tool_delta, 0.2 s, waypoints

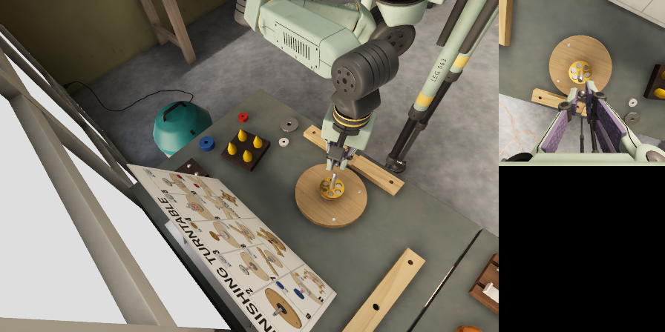R 128 521 327, -1 100 0, -89 -1 46, 12. Base. Camera 661, -12 84 53, 99 14 0

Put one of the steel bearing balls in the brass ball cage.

R500500515501499501495 B500500500
